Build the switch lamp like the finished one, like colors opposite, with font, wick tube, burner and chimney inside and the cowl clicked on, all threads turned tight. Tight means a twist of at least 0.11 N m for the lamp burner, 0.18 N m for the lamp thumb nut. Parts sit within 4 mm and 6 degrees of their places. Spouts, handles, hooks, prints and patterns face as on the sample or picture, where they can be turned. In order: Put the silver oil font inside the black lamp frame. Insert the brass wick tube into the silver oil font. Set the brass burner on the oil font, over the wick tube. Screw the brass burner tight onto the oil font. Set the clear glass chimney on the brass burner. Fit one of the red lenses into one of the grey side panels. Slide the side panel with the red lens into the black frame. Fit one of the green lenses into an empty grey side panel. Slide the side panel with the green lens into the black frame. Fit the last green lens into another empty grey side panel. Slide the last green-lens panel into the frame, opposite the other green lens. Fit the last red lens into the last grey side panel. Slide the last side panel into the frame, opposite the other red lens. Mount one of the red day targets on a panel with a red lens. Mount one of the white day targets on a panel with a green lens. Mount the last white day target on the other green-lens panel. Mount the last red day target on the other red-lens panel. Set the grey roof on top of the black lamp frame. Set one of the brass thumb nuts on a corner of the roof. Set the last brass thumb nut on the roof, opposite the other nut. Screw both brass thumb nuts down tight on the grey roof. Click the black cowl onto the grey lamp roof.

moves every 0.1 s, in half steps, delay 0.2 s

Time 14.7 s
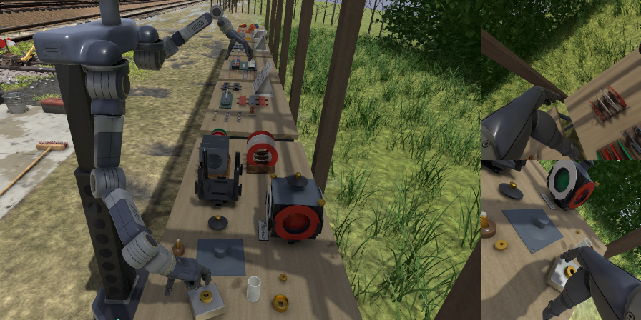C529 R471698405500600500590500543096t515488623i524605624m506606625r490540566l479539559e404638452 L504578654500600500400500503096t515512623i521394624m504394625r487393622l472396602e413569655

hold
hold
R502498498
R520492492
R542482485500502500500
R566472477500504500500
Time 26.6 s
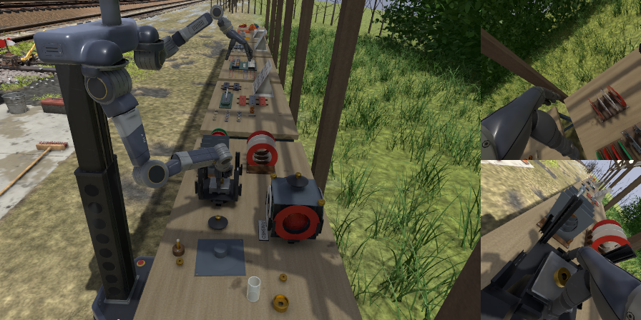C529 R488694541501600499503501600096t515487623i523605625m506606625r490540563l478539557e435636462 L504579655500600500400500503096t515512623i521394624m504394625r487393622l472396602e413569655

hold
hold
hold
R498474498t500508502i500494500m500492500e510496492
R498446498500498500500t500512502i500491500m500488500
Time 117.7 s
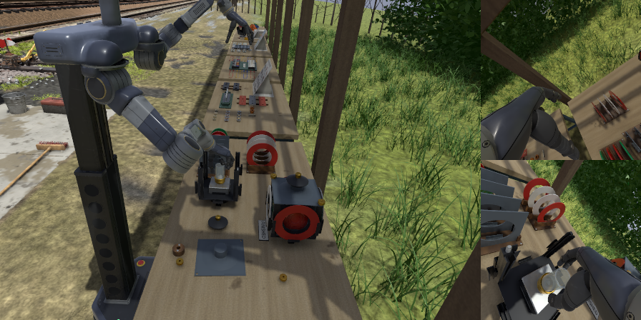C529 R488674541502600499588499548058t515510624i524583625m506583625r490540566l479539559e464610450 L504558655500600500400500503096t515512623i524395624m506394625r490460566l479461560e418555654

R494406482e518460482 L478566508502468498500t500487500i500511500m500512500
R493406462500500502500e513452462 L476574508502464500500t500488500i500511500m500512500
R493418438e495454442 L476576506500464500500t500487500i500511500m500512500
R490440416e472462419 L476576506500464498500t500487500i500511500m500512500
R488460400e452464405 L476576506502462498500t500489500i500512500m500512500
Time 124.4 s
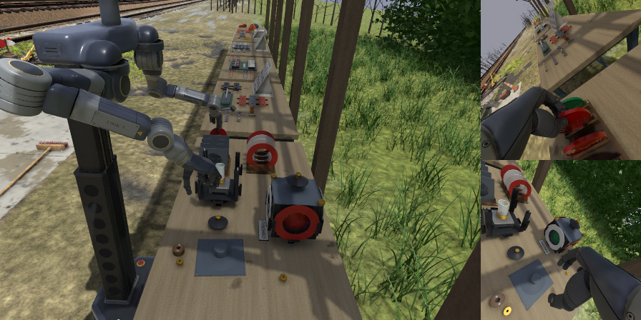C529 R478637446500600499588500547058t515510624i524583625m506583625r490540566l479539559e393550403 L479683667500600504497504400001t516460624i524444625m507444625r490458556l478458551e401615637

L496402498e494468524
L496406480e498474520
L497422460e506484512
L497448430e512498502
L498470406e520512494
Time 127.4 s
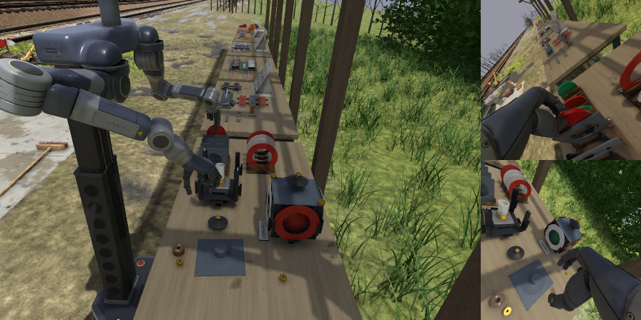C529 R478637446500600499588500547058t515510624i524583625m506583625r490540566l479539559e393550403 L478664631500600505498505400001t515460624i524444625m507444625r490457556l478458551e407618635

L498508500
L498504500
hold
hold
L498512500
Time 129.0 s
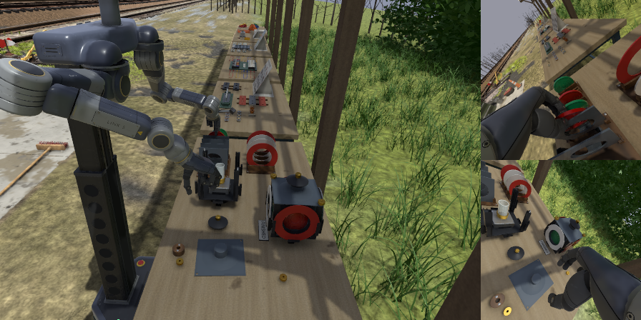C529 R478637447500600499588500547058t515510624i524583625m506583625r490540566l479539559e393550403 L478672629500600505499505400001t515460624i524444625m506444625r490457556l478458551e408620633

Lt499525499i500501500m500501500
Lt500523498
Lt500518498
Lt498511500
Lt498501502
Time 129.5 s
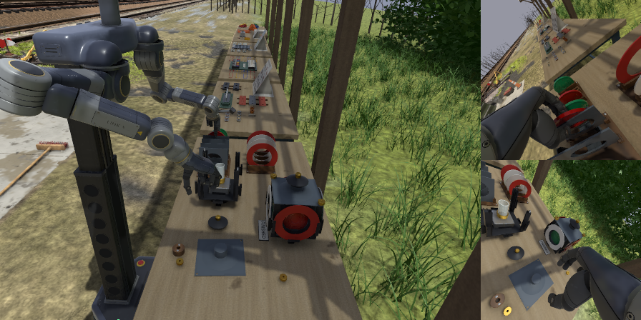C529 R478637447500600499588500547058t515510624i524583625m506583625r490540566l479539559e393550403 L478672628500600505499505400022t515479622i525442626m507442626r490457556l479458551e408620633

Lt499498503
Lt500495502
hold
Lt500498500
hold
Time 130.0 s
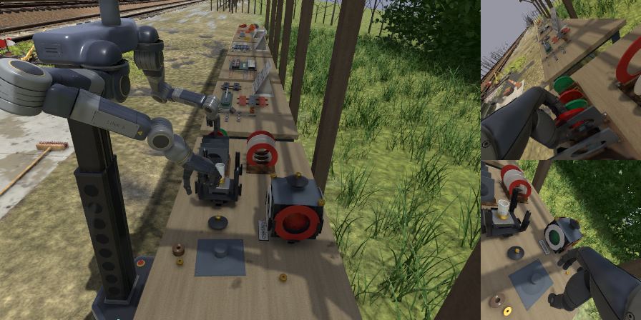C529 R478637447500600499588500547058t515510624i524583625m506583625r490540566l479539559e393550403 L478672628500600505499505400023t514480624i525442626m507442626r490457556l479458551e408620633

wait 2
L498510498
L498520498
L498526498500500500500
L498526500
L498526500
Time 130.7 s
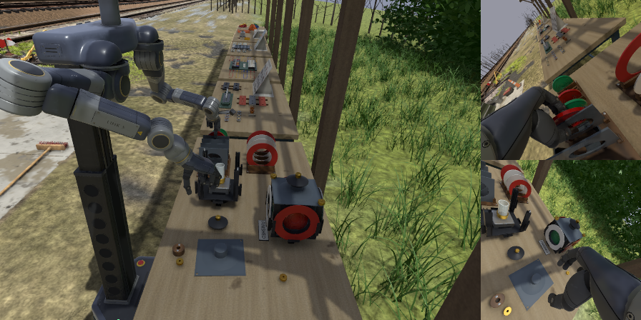C529 R478637447500600499588500547058t515510624i524583625m506583625r490540566l479539559e393550403 L478674629500600505499505400022t514479624i525442626m507442626r490457556l479458551e407621633

L498526500
L498524498
L498522498
L498514498
hold
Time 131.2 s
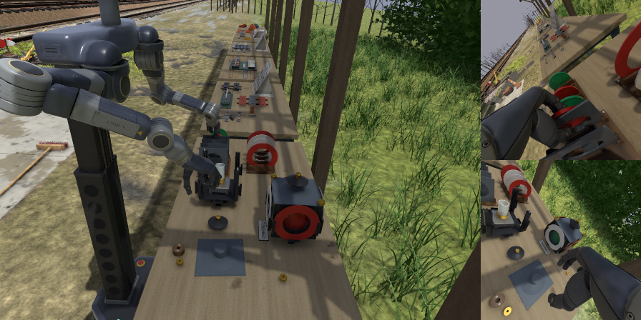C529 R478637447500600499588500547058t515510624i524583625m506583625r490540566l479539559e393550403 L478681629500600505499505400022t514479624i525442626m507442626r490457556l479458551e407622631

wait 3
Li500501499m500501499
Li500501500m500501500
Lt500502500i500498500m500498500
Lt500501500
Lt500499500
Lt500496500
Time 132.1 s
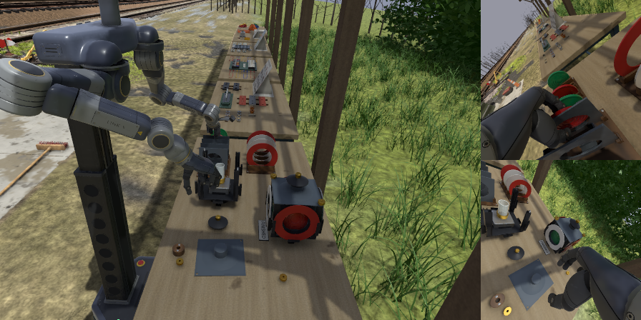C529 R478637446500600499588500547058t515510624i524583625m506583625r490540566l479539559e393550403 L478682629500600505499505400024t514480624i525441626m507440626r490457556l479458551e407622631

L498494502t500495500
L498484504502502500500
L496478506
L496478506502502500500t500498500i499496500m500495500r500501502l500501501
L498484506
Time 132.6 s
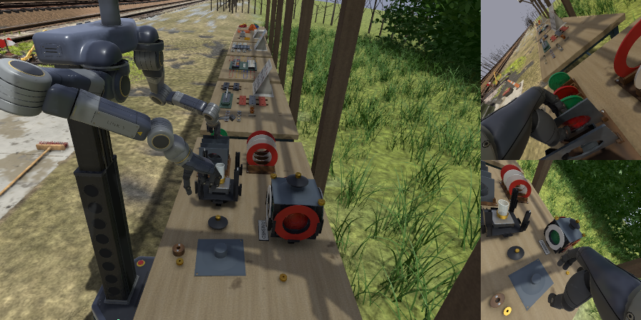C529 R478637446500600499588500547058t515510624i524583625m506583625r490540566l479539559e393550403 L478680629500600506498506400020t514475624i525440626m507440626r490457556l479458551e407622631

L498492504i500494500m500495500r500500503l500501501
Lt501498500m500498500r500500504l500502505
Li500498499r500501504
Lr500500504
L498500498502500500500t500495500i499507500m500506500r500502505l501500504
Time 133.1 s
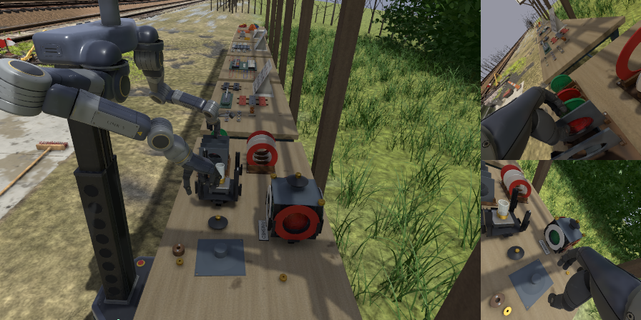C529 R478637446500600499588500547058t515510624i524583625m506583625r490540566l479539559e393550403 L478677630500600506497506400024t514473624i524434626m507434626r490458560l478460554e406621632

L500500494t500495500i500505500
L500500492t500495500i500505500m499506499
Lt500496500i500506500m499506500l500500501
Lt500496500m500506500
Lt500496500i500506500m500505500
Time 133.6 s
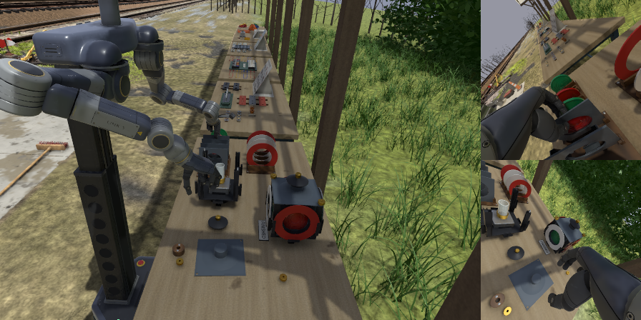C529 R478637446500600499588500547058t515510624i524583625m506583625r490540566l479539559e393550403 L478678629500600507497507400012t515467624i524440626m506440625r490460566l479461559e407621632

Lt500495500i500507499m500504499
Lt501486495i498507497m499508496r500500499l500500499
Lt504467483i496515492m499518489r500500497l500500497
Lt508451465i494524485m498527481l501500497
Lt510449460i494526484m499530478r500500497
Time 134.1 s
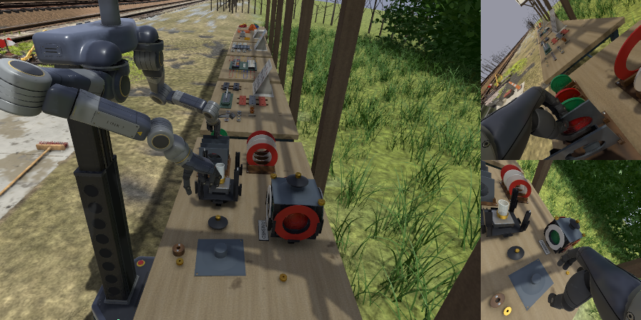C529 R478637446500600499588500547058t515510624i524583625m506583625r490540566l479539559e393550403 L478677629500600507497507400003t515463624i523447625m506444626r490460565l479461559e407622632

Lt511449460m500532477r500500497l501499498
L496498498500500498500l501500498
Li494526484m498533476r500500497l500500498
L498494498r500500497l500500498e504494506
L498486498
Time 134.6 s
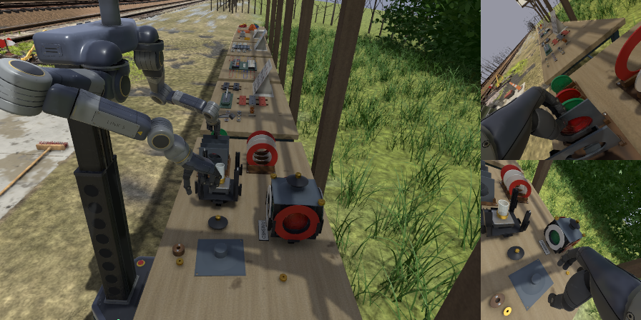C529 R478637447500600499588500547058t515510624i524583625m506583625r490540566l479539559e393550403 L478678629500600509497509400000t515460623i523449624m506442627r491460561l479461555e407621632

L498474500r499499498l500499498
L498466500
L498472498
L498486498498500500500t509451461r500499499l500499499
hold
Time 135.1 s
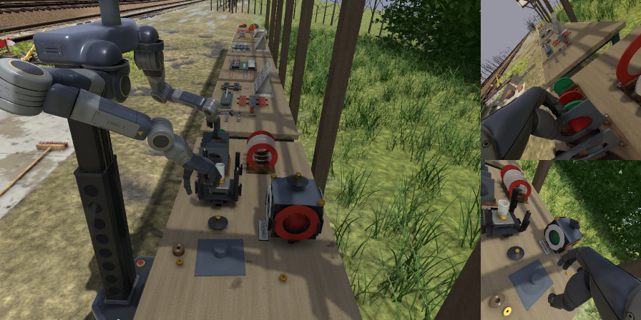C529 R478637447500600499588500547058t515510624i524583625m506583625r490540566l479539559e393550403 L478673629500600509497509400000t515460623i523449624m506442627r490460558l479460552e408620633

hold
L498472498r500499499l500499499
L498444498
L498416500e512482516
L498402500t510453464i493528482m497533475r500499499e522474522
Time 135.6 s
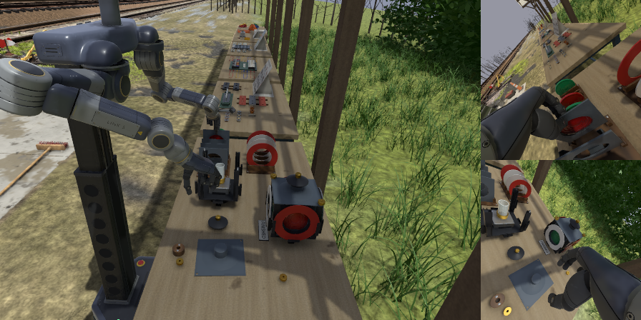C529 R478637447500600499588500547058t515510624i524583625m506583625r490540566l479539559e393550403 L478668629500600508498508400000t515459622i523449624m506443627r490458557l478458551e408620634

L498414498e531452539
L498430498498502500500e545408565
L498438498e549386567
L500440490500504500500e547390551
L503434466500514500500t510454465m497534474e557392533
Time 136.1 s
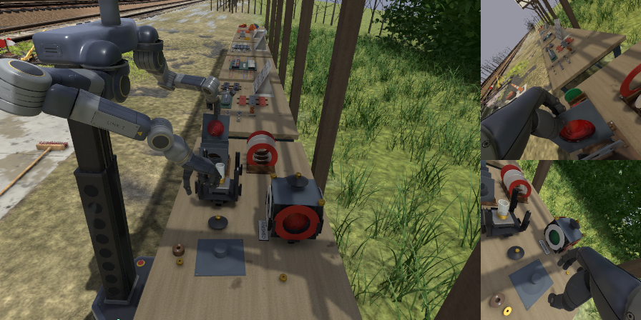C529 R478637446500600499588500547058t515510624i524583625m506583625r490540566l479539559e393550403 L478646629501600508497508400000t515458622i523448625m507443627r490457556l478458551e415607643

L505432438498524500500e570396517
L508442418500532500500e584402500
L512456406500536502500e596410482
L512462402500538502500e601410468
L514464402498538500500e595414450
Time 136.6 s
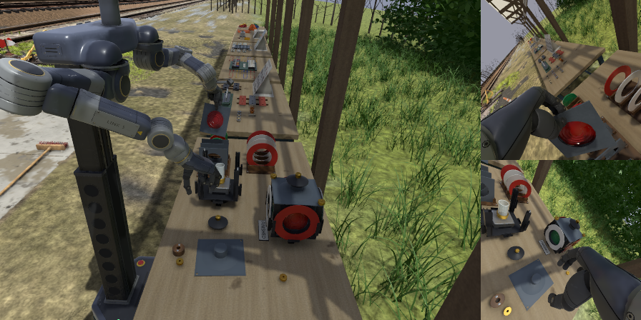C529 R478637446500600499588500547058t515510624i524583625m506583625r490540566l479539559e393550403 L480631614502600509477509403000t514458622i524448625m506443627r490457556l478458551e432579651

L512464402498538500500t511455466m497534473e587410440
L512462402498538500500e577414432
L510462402500538500500e567426429
L510462404500538500500e557458433
L512466410500536500500e547480443
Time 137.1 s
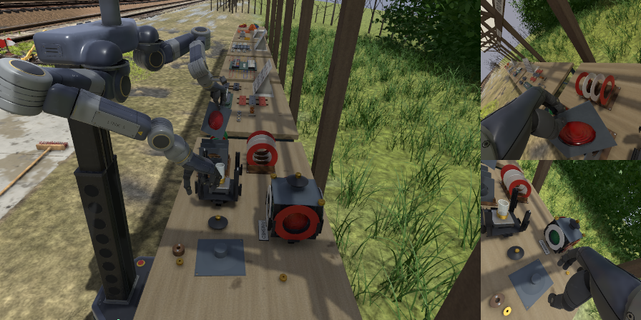C529 R478637446500600499588500547058t515510624i524583625m506583625r490540566l479539559e393550403 L484621587505600507445509417000t514458622i524448625m506443627r490457556l478458551e458554637

L510470422498534500500e531476451
L507480444498534500500m497535472e515484474
L503488466500536500500e500498498
L500494482500538500500e490512518
L498498488498538500500e481514530
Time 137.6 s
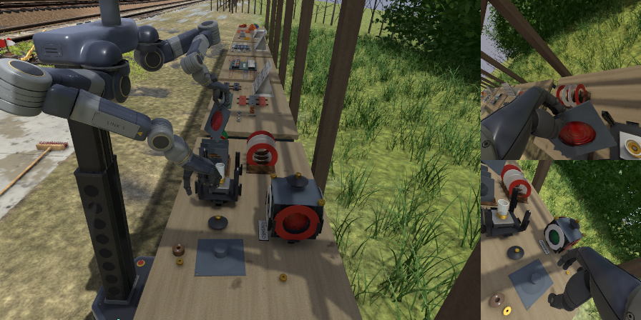C529 R478637446500600499588500547058t515510624i524583625m506583625r490540566l479539559e393550403 L488614566507600506420509440000t514458622i524448625m506443627r490457556l478458551e469546622

L498500492498538500500e475518538
L498502494500538500500e471518541
L498502494500538500500e467522545
L498502494498538498500
L498502494498538498500
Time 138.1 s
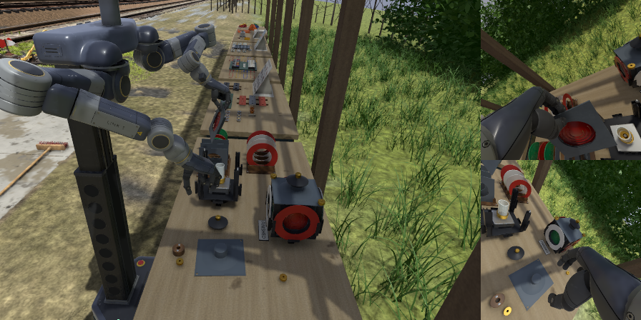C529 R478637446500600499588500547058t515510624i524583625m506583625r490540566l479539559e393550403 L488614563508600503404509473000t514458622i524448625m506443627r490457556l478458551e464550629

L498502498500538500500
L498504498500538500500t511456467i492529481m497535471
L498504498500538500500
L498504498500538500500
L498504498498538500500e445500531
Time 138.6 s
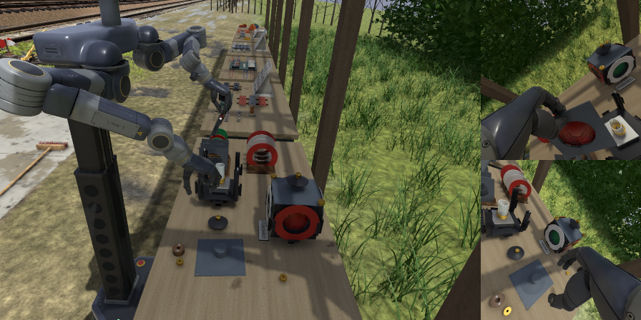C529 R478637446500600499588500547058t515510624i524583625m506583625r490540566l479539559e393550403 L488616561509600499401509508000t514458622i524448625m506443627r490457556l478458551e452554641

L498504500498538498500
L498504500500538498500
L496506498500538500500
L498506500500538500500
L498504500500540500500e470502511
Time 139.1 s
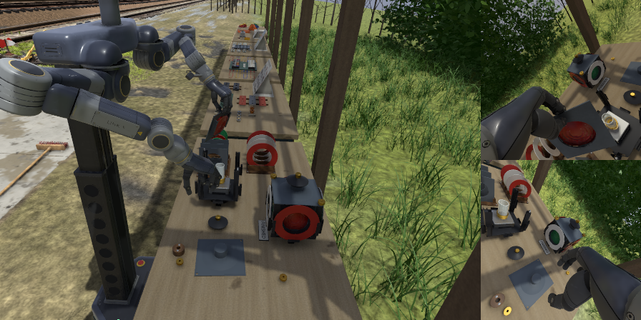C529 R478637446500600499588500547058t515510624i524583625m506583625r490540566l479539559e393550403 L488617561509600496410510543000t514458622i524448625m506443627r490457556l478458551e439554648

L498504500500540500500t512456468m497536470
L498504500500538500500
L498504502500538498500
L498504500500540498500
L498504498500540500500
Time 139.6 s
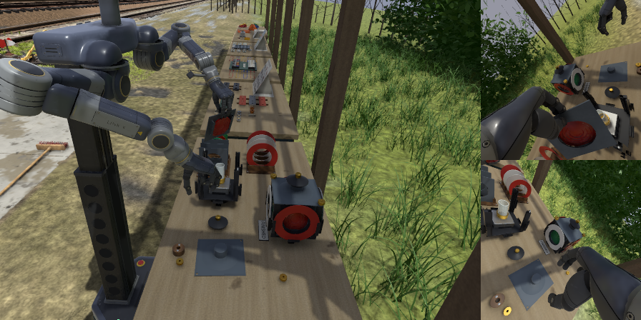C529 R478637446500600499588500547058t515510624i524583625m506583625r490540566l479539559e393550403 L488619560507600493431510572000t515458622i524448625m506443627r490457556l478458551e432553651

L498506500500540500500
L496506500500540500500
L496504500500540498500
L496506500500538498500
L498506502500538500500
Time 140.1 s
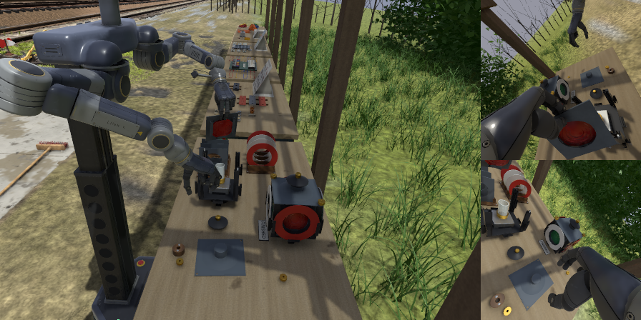C529 R478637446500600499588500547058t515510624i524583625m506583625r490540566l479539559e393550403 L488621560504599490462510592000t515458622i524448625m506443627r490457556l478458551e432563652

L498506502500538500500e526530489
L498504500500536498500
L498506500502530498500
L498510500502520500500i492530480m497536469
L498512500500510500500
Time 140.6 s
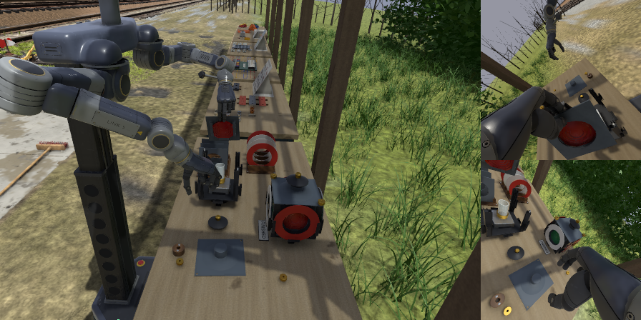C529 R478637446500600499588500547058t515510624i524583625m506583625r490540566l479539559e393550403 L488623560501599489495511599000t515458622i524448625m506443627r490457556l478458551e438573650

L496508502500504500500
hold
hold
hold
L500506502498498504500
L500512504494498510500
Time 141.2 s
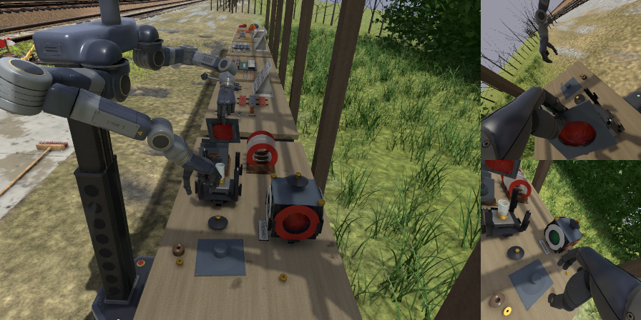C529 R478637446500600499588500547058t515510624i524583625m506583625r490540566l479539559e393550403 L488626560500599489503511599000t515458622i523448625m506443627r490457556l478458551e440576648

L498514504492496512500e500516498
L498512504494496510500
L500506504496498506500
Lm497536468
hold
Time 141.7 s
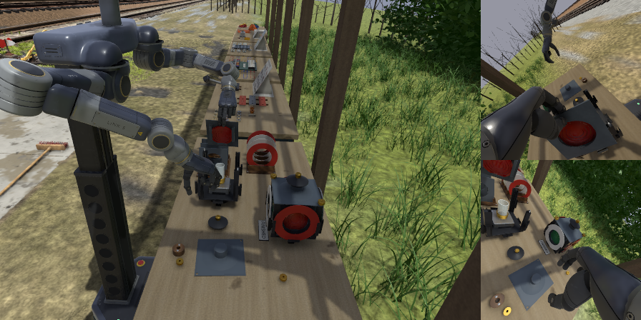C529 R478637446500600499588500547058t515510624i524583625m506583625r490540566l479539559e393550403 L488629561493599484499515599000t515458622i523448625m506443627r490457556l478458551e440579648

hold
L498498502500496500500
L498498506498494500500
L496498506496494500500
L496496504496494502500
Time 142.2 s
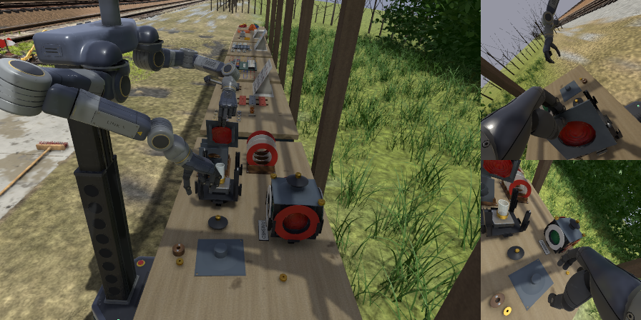C529 R478637446500600499588500547058t515510624i524583625m506583625r490540566l479539559e393550403 L489629561492598483498516599000t515458622i523448625m506443627r490457556l478458551e440580648

hold
hold
hold
L498500500498500500500
L498504502496498500500
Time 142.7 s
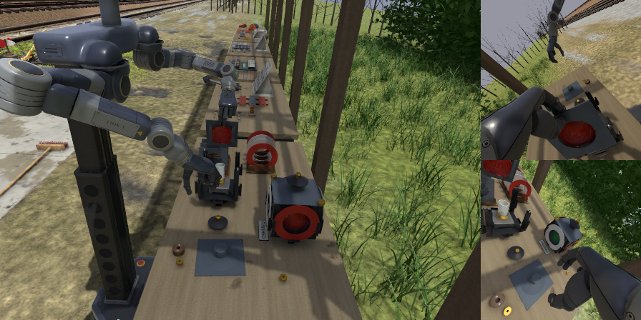C529 R478637446500600499588500547058t515510624i524583625m506583625r490540566l479539559e393550403 L488629561492598481494519598000t515458622i523448625m506443627r490457556l478458551e437581649

L498508502496498500500
L496510502
L496510500
L498508500
L498508500
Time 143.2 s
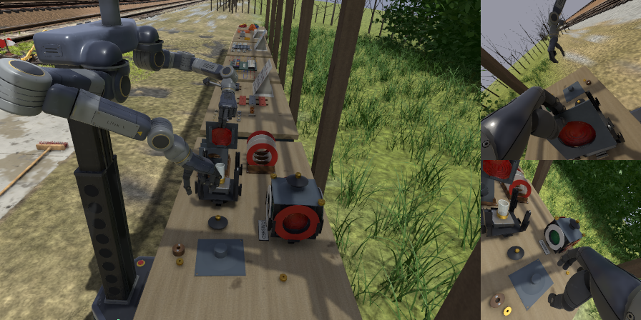C529 R478637446500600499588500547058t515510624i524583625m506583625r490540566l479539559e393550403 L488631561492597478493521597000t515458622i523448625m506443627r490457556l478458551e436584649

hold
hold
hold
L498514500e502504498
L498534500e502512496
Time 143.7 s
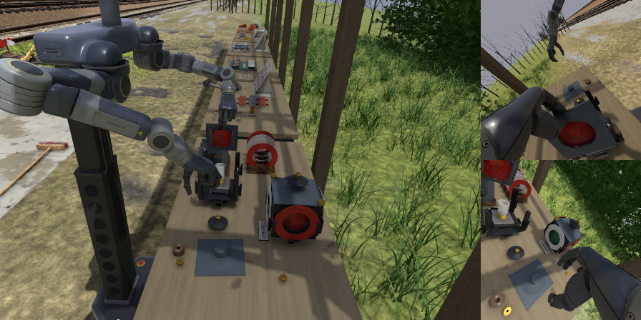C529 R478637446500600499588500547058t515510624i524583625m506583625r490540566l479539559e393550403 L488633561492597478493521597000t515458622i523448625m506443627r490457556l478458551e436585648

L498554500e500526492
L498564502e498534490
L498570500e498538488
L498572500e498538486
L496572500e498538484
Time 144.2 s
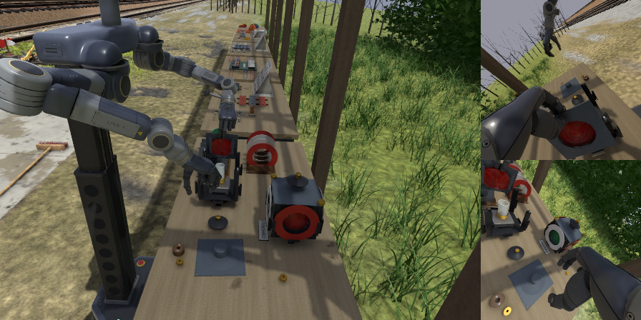C529 R478637446500600499588500547058t515510624i524583625m506583625r490540566l479539559e393550403 L489646561492597478493521597000t515458622i523448625m506443627r490457556l478458551e436590647

L498570502e500534484
L498556502e500528486
L496540496e502522488
L496528492e502518490
L496520488e502514492
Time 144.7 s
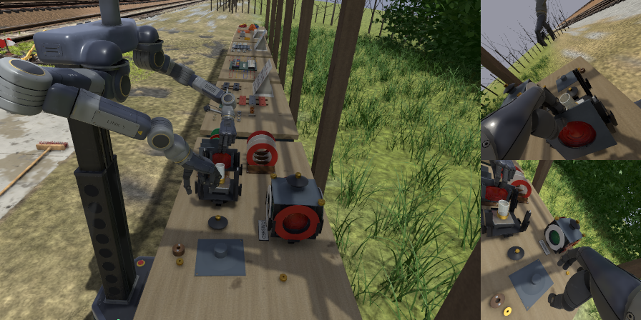C529 R478637447500600499588500547058t515510624i524583625m506583625r490540566l479539559e393550403 L489664563492597478493521597000t515459622i523449624m506444627r490457556l478458551e435600643

L496508488e502508494
Lt510453466i492530479m498524483e502500498
L494496492
hold
Lt508461477i494523485m498519487
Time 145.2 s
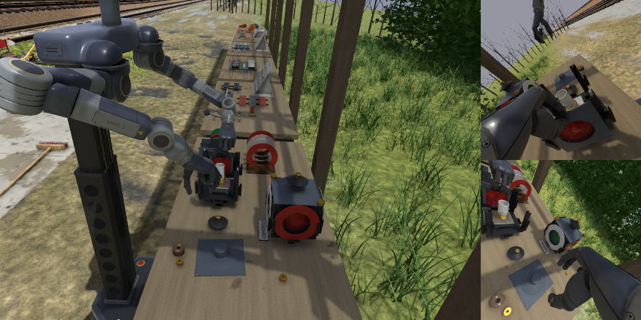C529 R478637447500600499588500547058t515510624i524583625m506583625r490540566l479539559e393550403 L489668563492597479493521598000t514460623i523450624m506449624r490457556l478458551e435602642

Lt503486495i498508496m499507496
L496494490t500501500i500499500m500499500
Lt500502500i500498500m500498500
Lt500501499i500496500m500496500
Lt501500499i500495500m500495500
Lt501502500i501492501m500493501r500500503l501502503
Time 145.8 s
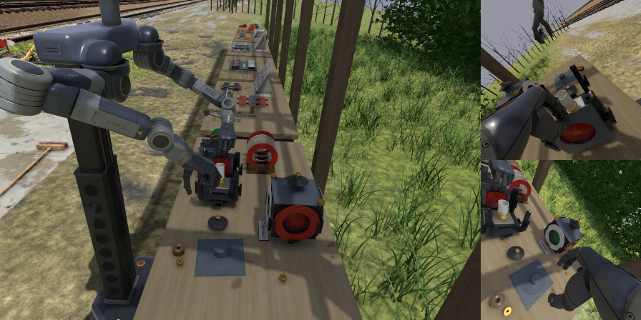C529 R478637446500600499588500547058t515510624i524583625m506583625r490540566l479539559e393550403 L489668562492597479493521598003t514466624i523449624m506447624r490457556l478458551e435602642

Lt502502500i501493501m500494501r500501503l500501503
Lr500502507l500501504
Lt501501501i500497501r500501504l500501502
Lt500500501r500501503l501503504
Lt500499500m501499500r500500502l501502503
